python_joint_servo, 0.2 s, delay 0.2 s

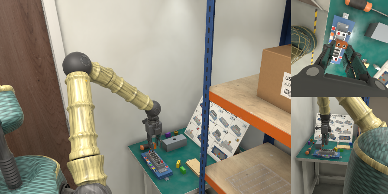R joints 139 -7 -41 115 45 -45 95, 600 -498 134, 0 0 -100, 34 -94 0, 31. Torso joints 562. Camera -611 -378 1009, 90 -6 -43, -10 -99 -6
arm.servo_j([2.427, -0.124, -0.724, 2.004, 0.787, -0.790, 1.649])
arm.gripper.move(0.031)
torso.move(0.562)

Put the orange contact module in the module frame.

arm.servo_j([2.401, -0.107, -0.688, 2.014, 0.815, -0.738, 1.630])
arm.gripper.move(0.001)
